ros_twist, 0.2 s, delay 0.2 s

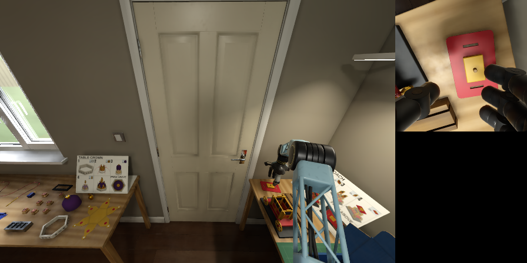R 896 -170 119, 2 0 -100, 99 -14 2, 53, tips 0 -40 176, 30 37 178, 0 37 178, -30 37 178. Base. Camera 28 226 940, 85 23 -47, 25 -97 0

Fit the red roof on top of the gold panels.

twist: {linear: {x: 0.042, y: -0.003, z: -0.106}, angular: {x: 0.02, y: -0.04, z: 0.34}}
gripper: {position: 0.054}
thumb: {thumb_x: 0.000, thumb_y: 0.000, thumb_z: 0.000}
index: {index_x: 0.000, index_y: 0.000, index_z: 0.000}
middle: {middle_x: 0.000, middle_y: 0.000, middle_z: 0.000}
ring: {ring_x: 0.000, ring_y: 0.000, ring_z: 0.000}
cmd_vel: {linear: {x: 0.000, y: 0.000}, angular: {z: 0.00}}
